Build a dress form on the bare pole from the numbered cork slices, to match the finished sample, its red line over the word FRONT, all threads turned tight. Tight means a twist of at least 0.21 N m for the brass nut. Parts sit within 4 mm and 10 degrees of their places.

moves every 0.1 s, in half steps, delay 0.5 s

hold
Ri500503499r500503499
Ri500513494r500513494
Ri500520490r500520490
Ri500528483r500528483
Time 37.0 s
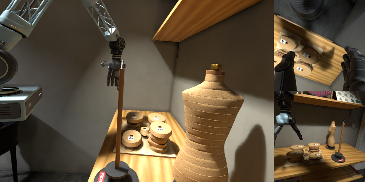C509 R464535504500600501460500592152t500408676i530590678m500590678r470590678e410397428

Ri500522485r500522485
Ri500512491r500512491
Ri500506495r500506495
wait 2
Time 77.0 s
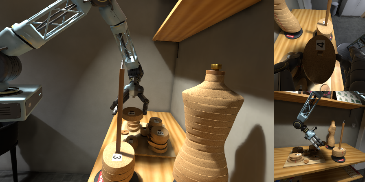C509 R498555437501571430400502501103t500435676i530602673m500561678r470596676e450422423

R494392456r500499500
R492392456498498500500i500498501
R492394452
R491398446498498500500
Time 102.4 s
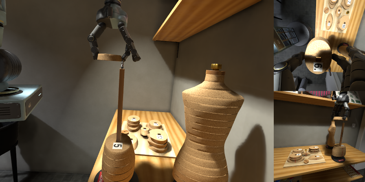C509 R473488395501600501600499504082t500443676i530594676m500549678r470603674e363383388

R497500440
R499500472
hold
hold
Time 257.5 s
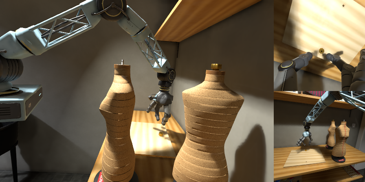C509 R543579469499600500464499593043t500465676i530625657m500532678r470624657e470443412

hold
R502518500500492500500
R502548498500480500500m500499500
R502566498500480500500t500504500m500496500
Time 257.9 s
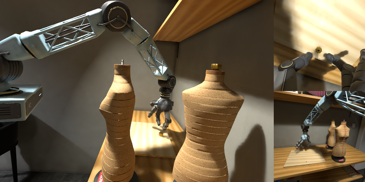C509 R546587473499600500464500593043t500465676i530625657m500532678r470624657e473450416

R502562498t500505500m500495500
R502538500t500508500m500492500
R500522500t500510500m500491500
R500508500t500511500m500489500
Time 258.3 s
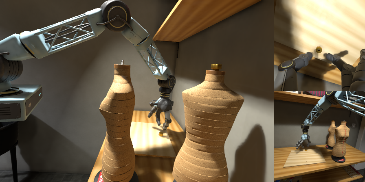C509 R546588473500600500463500593043t500465676i530625657m500532678r470624657e473450416

Rt500503499i500499501m500495498r500500501
Rt500508497i500494505m500486495r500498502
Rt500514494i500493506m500476489r500493506
Rt500518493i500492506m500472488r500490508
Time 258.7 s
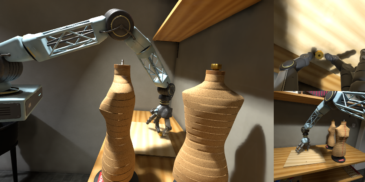C509 R546600473500600500455500589034t500470676i530625657m500527678r470624657e477458417

R500500500t500519493i500492506m500472488r500492507
Ri500492506r500495503
Rt500518493i500492505r500497502
Ri500492505m500472488r500496503
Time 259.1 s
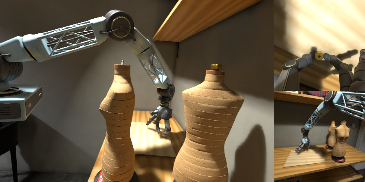C509 R546601473500600500455500589023t500475676i530623658m500522678r470626656e477458417

Ri500492505r500493504
Ri500492505r500496502
R500494500i500492505r500499500
R500474500i500492504r500497501
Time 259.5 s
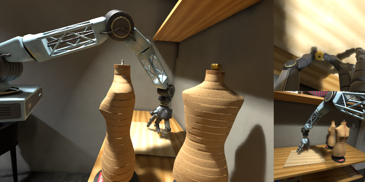C509 R546601473500600500455500589021t500476675i530613666m500521677r470611668e477458417

R498448498500498500500r500495503
R494418492r500494503
R487402481500496500500i500498501r500495502
R476398465500494500500
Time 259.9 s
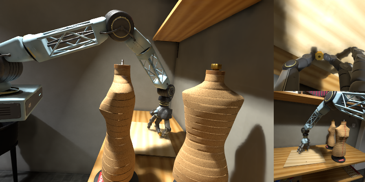C509 R546601473500600500455500589021t500476675i530604672m500521677r470604672e477459417

R464402450500492502500r500497501
R459406442500490502500e455418440
R457408440500490502500e451422440
R457410438500490502500e447424442
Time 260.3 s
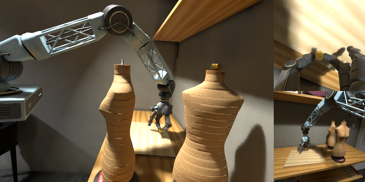C509 R546592472500600500454500589021t500476675i530596676m500521678r470600674e474452416

R455410438500490502500
R455410438500488502500
R455410438498488502500
R457410438498490502500
